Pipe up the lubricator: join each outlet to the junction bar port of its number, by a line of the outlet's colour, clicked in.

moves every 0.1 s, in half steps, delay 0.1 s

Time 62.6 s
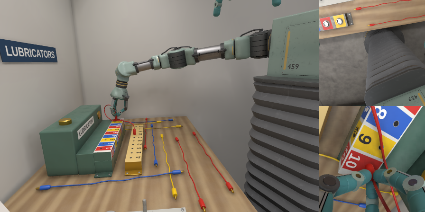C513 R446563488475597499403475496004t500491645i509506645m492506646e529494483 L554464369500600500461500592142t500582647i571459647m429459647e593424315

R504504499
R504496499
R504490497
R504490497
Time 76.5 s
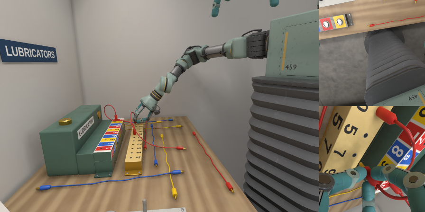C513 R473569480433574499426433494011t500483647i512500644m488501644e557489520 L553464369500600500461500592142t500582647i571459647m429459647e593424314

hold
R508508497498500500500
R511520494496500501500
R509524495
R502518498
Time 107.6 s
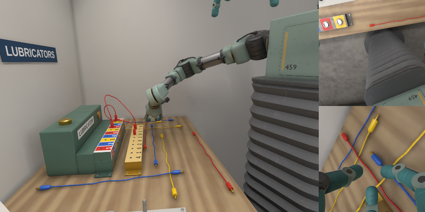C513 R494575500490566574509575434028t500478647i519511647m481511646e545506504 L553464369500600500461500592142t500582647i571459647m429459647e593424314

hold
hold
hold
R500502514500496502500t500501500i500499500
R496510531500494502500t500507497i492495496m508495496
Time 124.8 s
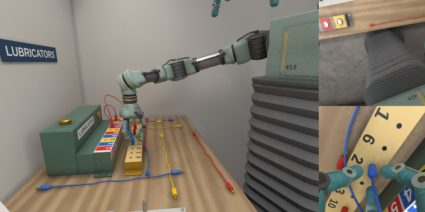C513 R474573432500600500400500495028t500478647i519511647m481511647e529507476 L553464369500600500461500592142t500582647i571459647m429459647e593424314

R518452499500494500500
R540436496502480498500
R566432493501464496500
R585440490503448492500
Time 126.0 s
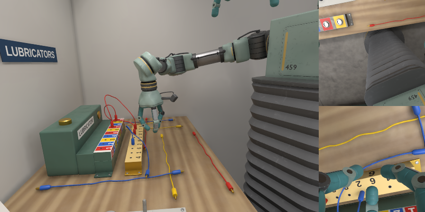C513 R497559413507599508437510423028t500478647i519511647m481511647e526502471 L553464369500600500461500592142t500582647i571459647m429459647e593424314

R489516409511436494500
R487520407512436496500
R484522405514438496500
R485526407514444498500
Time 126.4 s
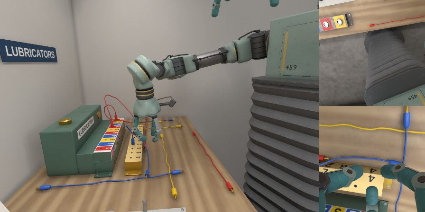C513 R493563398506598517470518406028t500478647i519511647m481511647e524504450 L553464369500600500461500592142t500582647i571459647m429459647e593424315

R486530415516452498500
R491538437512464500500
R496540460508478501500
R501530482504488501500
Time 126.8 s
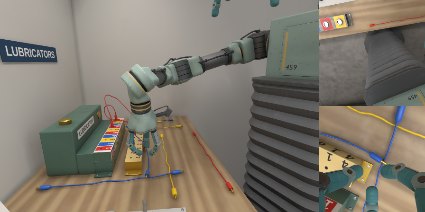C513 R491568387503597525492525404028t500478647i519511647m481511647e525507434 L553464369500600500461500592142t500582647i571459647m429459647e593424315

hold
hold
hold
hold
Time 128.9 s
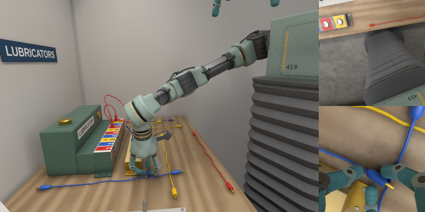C513 R490589392502597525489526404026t500478647i519511647m483509645e530520433 L553464369500600500461500592142t500582647i571459647m429459647e593424315

Ri495497500m510497501
Rm510497500
Ri498498500m508499500
Ri496498499m505501499
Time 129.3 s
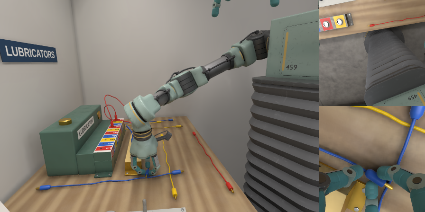C513 R490589392503597525489526404018t500478647i515508647m490506648e530520433 L553464369500600500461500592142t500582647i571459647m429459647e593424315

Ri494498498m501503498
Ri492499497m496506498
Ri491499496m493508499
Ri491500496m493508499
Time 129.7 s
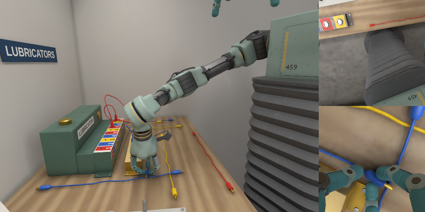C513 R490589392503597525489526404018t500478647i513507647m487507646e530520433 L553464369500600500461500592142t500582647i571459647m429459647e593424315

Rm493508500
Ri495499498m494507503
Ri498499499m497505504
Ri500498501m505500503
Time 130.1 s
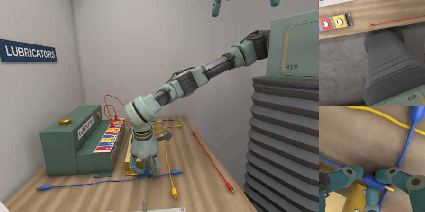C513 R491589392503597526489526404019t500478647i511508645m485509645e530520433 L553464369500600500461500592142t500582647i571459647m429459647e593424315

Ri503498502m509497501
Ri503498502m510496500
Ri502498501m508496501
R507500505500500500500i500500499m505497500
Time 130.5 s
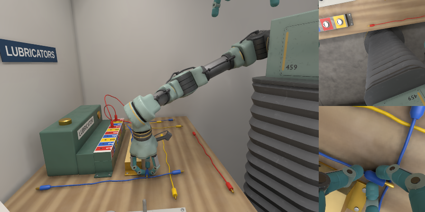C513 R490589392503597525489526404018t500478647i515506648m489507647e530520433 L553464369500600500461500592142t500582647i571459647m429459647e593424315

R518500510500498500500i498502498m502499499
R528500514i494505497m497503498
R535500517500496500500i491506496m492507499
R539498517500496500500i490505497m493508499
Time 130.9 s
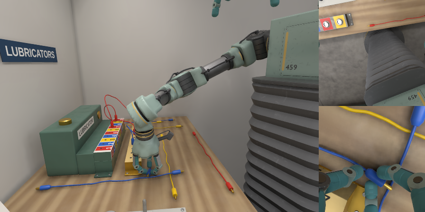C513 R492589393502597525490525404018t500478647i514509646m488506647e530520436 L553464369500600500461500592142t500582647i571459647m429459647e593424315

R539498517500494500500m493509498
R539498517i497497501m498506499
R537498517500494500500i503492503m504502500
R535498515i507488503m510496501
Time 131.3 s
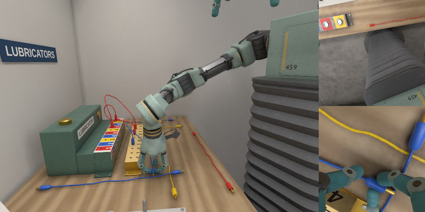C513 R498589396501597525493525403024t500478647i508511645m480514645e529521442 L553464369500600500461500592142t500582647i571459647m429459647e593424315

R526498510502496498500i507493502
Ri503501500
Ri500505499
Ri498510498
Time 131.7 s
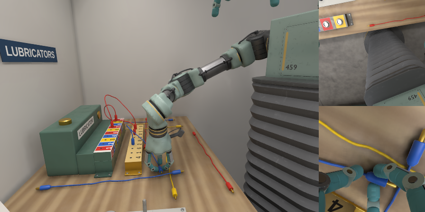C513 R502589397501597526495526403019t500478647i515504647m489509646e529522446 L553464369500600500461500592142t500582647i571459647m429459647e593424315

R502498500500500500500i496511497
Ri495511497
Ri493508498
Ri493501499
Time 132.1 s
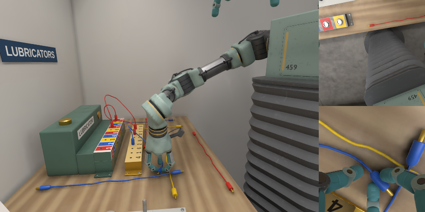C513 R502589397501597525495525403022t500478647i514514645m488509646e529522446 L553464369500600500461500592142t500582647i571459647m429459647e593424315

Ri493493501
Ri495487501
Ri498495500m502500500
Ri501505498m502501499
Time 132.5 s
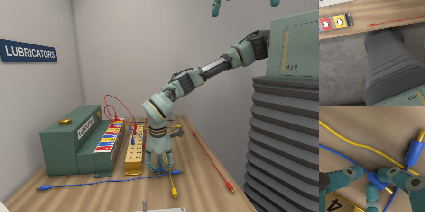C513 R502589397501597525495525403019t500478647i512508648m486509647e529522446 L553464369500600500461500592142t500582647i571459647m429459647e593424315

Rt500498500i504506498m500501499
Rt500499500i503506499m499502500
Ri501504500
Rt500501500i500504500
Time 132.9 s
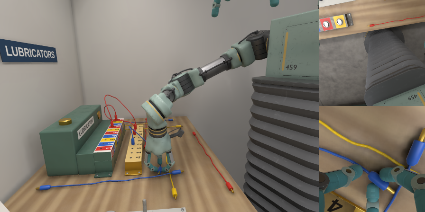C513 R502589397501597525495525403023t500477647i515512645m487509646e529522446 L553464369500600500461500592142t500582647i571459647m429459647e593424315

Ri500504500
Ri500504500
R502488500
R502470500500504500500i501503501m498501501
R502454500500514500500
R502450500498528500500i501498501m495502500
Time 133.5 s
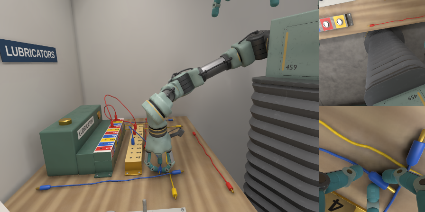C513 R502587397502597525494525403026t500478647i515517646m486510647e528519446 L553464369500600500461500592142t500582647i571459647m429459647e593424315

R502458502498544500500i502495501e490474499
R502464502496554501500i503495500m497501499e492480503
R502466502496562503500i502496500
R502468502494562503500i502498500m499499500
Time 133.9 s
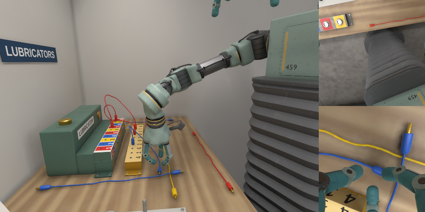C513 R502581397506597523474524406028t500478647i517513647m482512647e527516447 L553464369500600500461500592142t500582647i571459647m429459647e593424315

R503470504492564503500
R503470504493562505500
R503470504493562505500
R503472504493562507500
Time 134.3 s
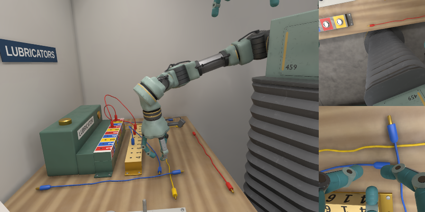C513 R502576397512598516441520421028t500478647i519511646m481511647e526512451 L553464369500600500461500592142t500582647i571459647m429459647e593424315

R503474506493562507500
R505474505493562509500
R505476507495562509500
R505476507497564507500
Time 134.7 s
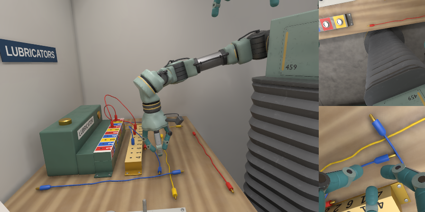C513 R502572398512599508416514447028t500478647i519511646m481511647e525508457 L553464369500600500461500592142t500582647i571459647m429459647e593424315

R503476510497564507500e499488524
R505478509499564506500
R506480513499562504500
R506482513500562502500
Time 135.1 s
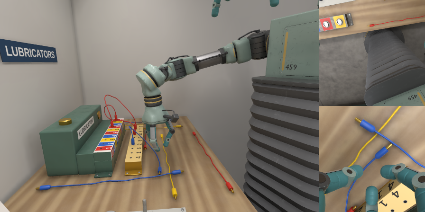C513 R502568400509600502401509486028t500478647i519511646m481511647e525505464 L553464369500600500461500592142t500582647i571459647m429459647e593424315

R507484517500562500500
R507486517500564498500
R507490519499564496500
R505494520497564492500
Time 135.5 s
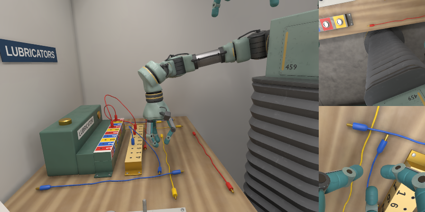C513 R503566402509600499402509518028t500478647i519511646m481511647e525502467 L553464369500600500461500592142t500582647i571459647m429459647e593424315

R505496521497562490500
R507498521492560487500
R507500521490560485500
R507504521488560484500
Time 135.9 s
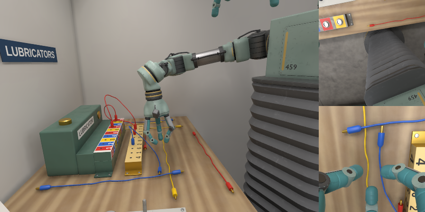C513 R504566405512599493416514552028t500478647i519511646m481511647e526501473 L553464369500600500461500592142t500582647i571459647m429459647e593424315

R505506521486560484500
R505506521481558482500
R505508520477556483500
R507508519473554484500
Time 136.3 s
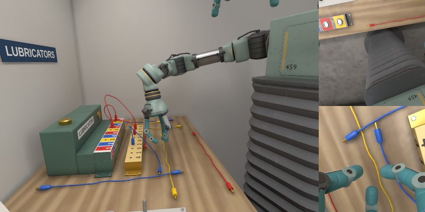C513 R504567409517596479440527576028t500478647i519511646m481511647e530502482 L553464369500600500461500592142t500582647i571459647m429459647e593424314

R507512519472554486500
R507514517470552486500
R506518513466552489500
R507520507464550491500
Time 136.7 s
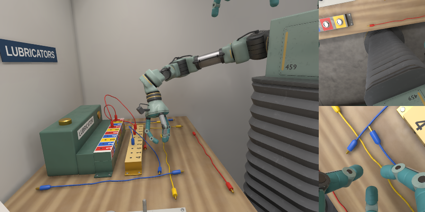C513 R505569411515590459469544584028t500478647i519511646m481511647e536505493 L553464369500600500461500592142t500582647i571459647m429459647e593424314

R507522503463550493500
R506522499461548496500
R504520497461546498500
R503518495466540501500
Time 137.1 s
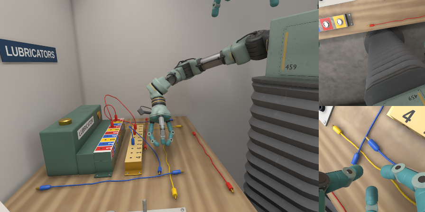C513 R505573412503578438496562578028t500478647i519511646m481511647e545509503 L553464369500600500461500592142t500582647i571459647m429459647e593424314

R503518492472532502500
R504520487482520503500
R504520485490512501500
R503512490
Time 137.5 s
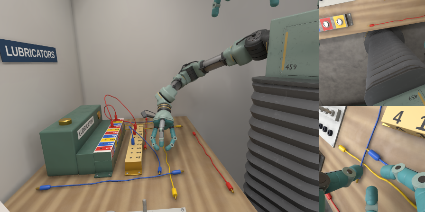C513 R505576411489566426510575565028t500478647i519511646m481511647e551513508 L553464369500600500461500592142t500582647i571459647m429459647e593424314

R501504494498502500500
hold
R504496499
hold
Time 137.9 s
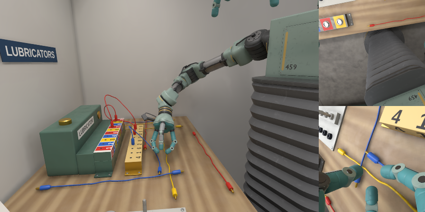C513 R505578409487564425511576564028t500478647i519511646m481511647e551515507 L553464369500600500461500592142t500582647i571459647m429459647e593424314

R503498492500498500500t500503499i497498499m504498499
R498504474500494500500t500511495i486492493m514492493
R493514454500488502500t500505498i494496497m506497497
R489524441500482502500t500511495i486492492m514492492
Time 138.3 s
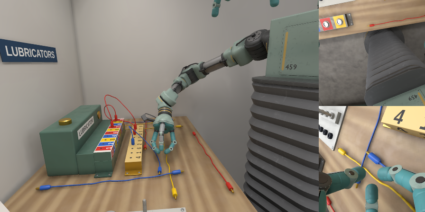C513 R504579406489564424509577564010t500485644i510506642m490506643e549517504 L553464369500600500461500592142t500582647i571459647m429459647e593424314

R489532441500482502500t500498501i501500501m499501501
R493538452500488500500t500494504i508504505m492504505
R497538468t500492504i510506506m490506506
R502534484
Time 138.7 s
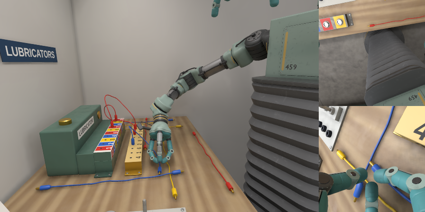C513 R502585398495564424504577564015t500483646i513507645m487507645e546522497 L553464369500600500461500592142t500582647i571459647m429459647e593424314

R503522493
hold
hold
hold
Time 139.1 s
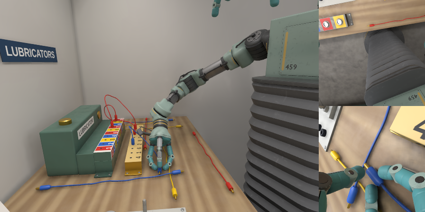C513 R502589397495564424504577564022t500481646i516509646m483509647e546526493 L553464369500600500461500592142t500582647i571459647m429459647e593424314

hold
Rt500502500i484492493m516492493
Ri483491492m517491492
hold
Ri489498495m512498495
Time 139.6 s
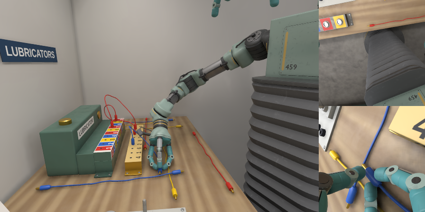C513 R502589397495564424504576564013t500482646i512504644m488504645e546526493 L553464369500600500461500592142t500582647i571459647m429459647e593424314

Ri489501496m512500495
hold
Rm512500495
Ri489499495
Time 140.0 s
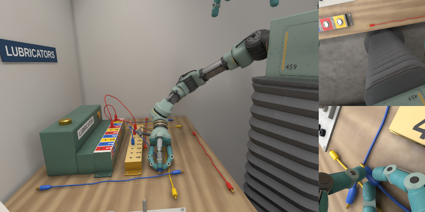C513 R502589397495564424504576564012t500483646i512503645m488503645e546526493 L553464369500600500461500592142t500582647i571459647m429459647e593424314

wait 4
R504498497
hold
hold
Ri481493488m519493488
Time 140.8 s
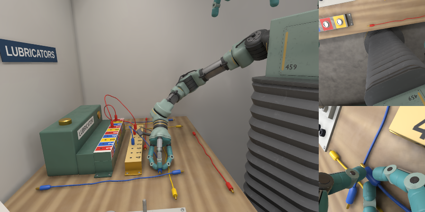C513 R502589397495564424504576564012t500483646i512503645m488503645e546526493 L553464369500600500461500592142t500582647i571459647m429459647e593424314

hold
hold
Ri482497490m519497490
hold
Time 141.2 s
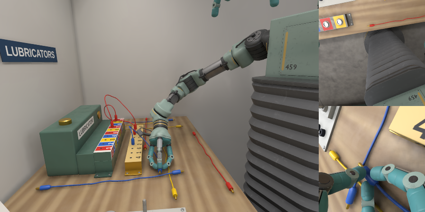C513 R502589397495564424504576564011t500482646i511500643m488500644e546526493 L553464369500600500461500592142t500582647i571459647m429459647e593424314

Rt500502500
hold
hold
hold
R502488500
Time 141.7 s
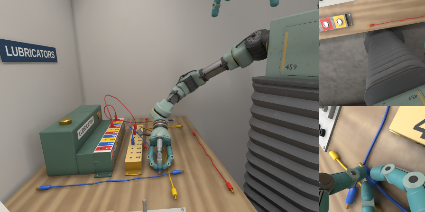C513 R502589397495564424504576564011t500483647i511500643m488500644e546526493 L553464369500600500461500592142t500582647i571459647m429459647e593424314

R502480500
R502464500
R502454500
R504444497
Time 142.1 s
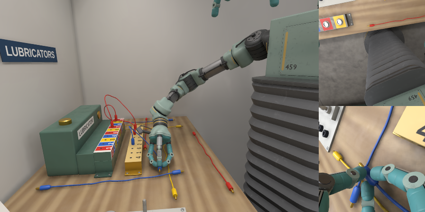C513 R502586397495564424504576564011t500483647i511500643m488500644e546524494 L553464369500600500461500592142t500582647i571459647m429459647e593424314

R504444497
R504460497
R504478499
hold
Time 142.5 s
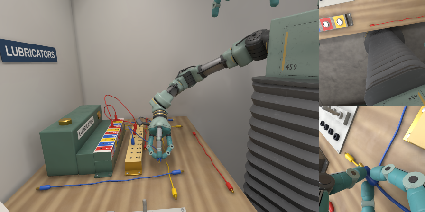C513 R502578397495564424504576564011t500483647i511500643m488500644e544519496 L553464369500600500461500592142t500582647i571459647m429459647e593424314

hold
hold
R490476501
R479456505502498500500
R466436505514490500500
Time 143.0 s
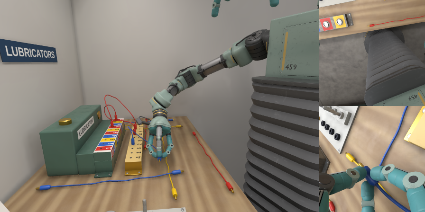C513 R501577397495564424504576564011t500483647i511500643m488500644e544519496 L553464369500600500461500592142t500582647i571459647m429459647e593424314

R462430505529480502500
R460428504543472504500
R460430504551468505500
R458432504554464508500
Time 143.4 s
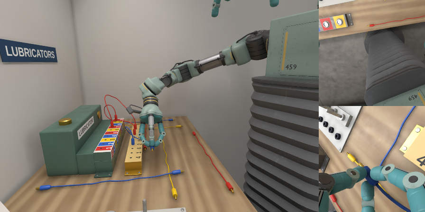C513 R495566399503576435495565576011t500483647i511500643m488500644e538511493 L553464369500600500461500592142t500582647i571459647m429459647e593424314

R456434504554462510500
R456438506553458515500
R454442507551458517500
R453444509547456519500
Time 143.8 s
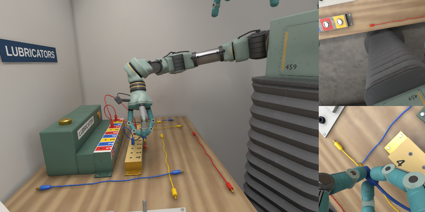C513 R487556400510592463474539589011t500483647i511500643m488500644e528499478 L553464369500600500461500592142t500582647i571459647m429459647e593424314

R449448509543454520500
R445452510540452523500
R443458510538452525500
R439464511537452529500
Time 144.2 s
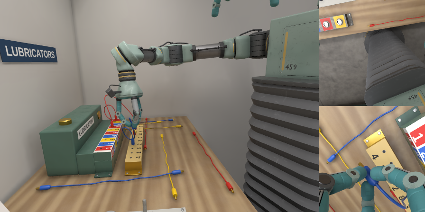C513 R478548403505599489448512584011t500483647i511500643m488500644e523489463 L553464369500600500461500592142t500582647i571459647m429459647e593424314

R439470513535452531500
R437476513533454536500
R438482515530454538500
R435490513528456540500
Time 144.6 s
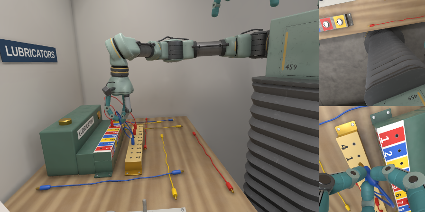C513 R466544406488599509427485566011t500483647i511500643m488500644e521485454 L553464369500600500461500592142t500582647i571459647m429459647e593424315

R438500515526458543500
R441514515525462545500
R451526513521464546500
R465538511518470542500
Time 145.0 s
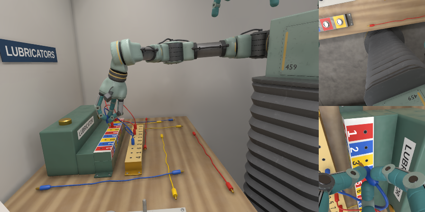C513 R454544409461590518420457543011t500483647i511500643m488500644e521487453 L553464369500600500461500592142t500582647i571459647m429459647e593424315

R481544507514474538500
R494546503511480531500
R502546502507484523500
R504540499504490516500
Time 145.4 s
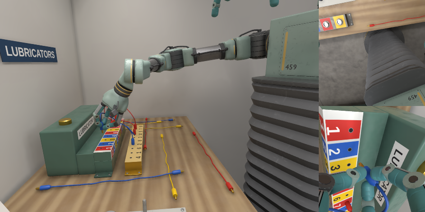C513 R450552411441579519426438527011t500483647i511500643m488500644e522494458 L553464369500600500461500592142t500582647i571459647m429459647e593424315

R504532499501496508500
R504516499
hold
R504498501
